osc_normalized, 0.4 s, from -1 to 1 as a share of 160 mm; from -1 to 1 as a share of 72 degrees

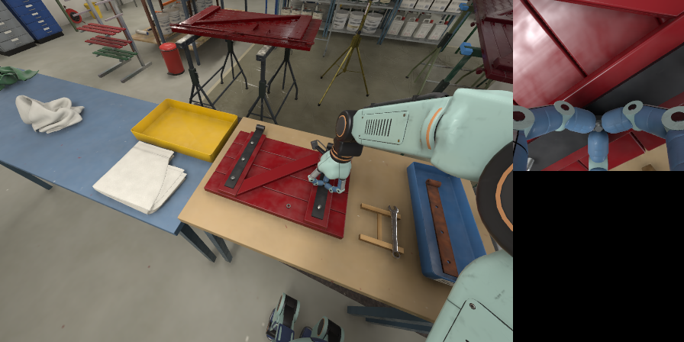R 437 191 47, -1 0 -100, 51 -86 -1, 8, tips 0 -12 131, 10 6 132, -11 6 132. Base. Camera 40 244 582, 52 27 -81, 46 -89 0

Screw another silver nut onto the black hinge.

[-0.002, 0.003, -0.001, -0.012, 0.000, -0.716, 1.00, 0.000, 0.000, 0.000, 0.000, 0.000, 0.000, 0.000, 0.000, 0.000, 0.000, 0.000, 0.000]
